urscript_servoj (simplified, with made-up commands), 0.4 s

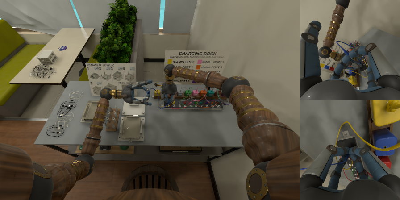R joints 27 71 -103 69 85 -85 108, 698 -159 60, -27 -6 -96, 44 -90 -7, 5, tips 0 -13 177, 7 -2 177, 0 11 178, -16 -1 178. L joints 58 16 -64 100 102 -81 17, 592 0 281, -1 -100 0, -100 1 0, 0, tips 0 8 161, 115 0 177, 0 -8 162, -115 0 177. Torso joints 512. Base. Head 0 54. Camera 109 0 886, 59 0 -81, 0 -100 0
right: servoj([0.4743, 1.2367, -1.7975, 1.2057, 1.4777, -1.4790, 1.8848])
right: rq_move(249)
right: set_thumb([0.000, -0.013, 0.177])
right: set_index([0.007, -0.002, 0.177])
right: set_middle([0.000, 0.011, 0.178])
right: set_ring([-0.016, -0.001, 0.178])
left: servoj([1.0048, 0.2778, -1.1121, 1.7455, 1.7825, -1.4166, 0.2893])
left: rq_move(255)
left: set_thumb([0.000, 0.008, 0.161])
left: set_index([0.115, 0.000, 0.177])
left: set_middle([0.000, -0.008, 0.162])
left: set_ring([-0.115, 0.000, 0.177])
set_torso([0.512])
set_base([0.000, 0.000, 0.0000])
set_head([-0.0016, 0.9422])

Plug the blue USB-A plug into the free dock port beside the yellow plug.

right: servoj([0.4676, 1.2241, -1.8002, 1.1870, 1.4706, -1.4686, 1.8748])
right: rq_move(255)
right: set_thumb([0.000, -0.004, 0.171])
right: set_index([-0.008, 0.000, 0.166])
right: set_middle([0.000, -0.007, 0.167])
right: set_ring([0.001, 0.000, 0.167])
left: servoj([1.0009, 0.2818, -1.1110, 1.7427, 1.7850, -1.4136, 0.2896])
left: set_thumb([0.000, -0.001, 0.153])
left: set_middle([0.000, 0.009, 0.149])
left: set_ring([-0.116, 0.000, 0.177])
set_base([0.000, 0.000, 0.0001])
set_head([-0.0015, 0.9433])
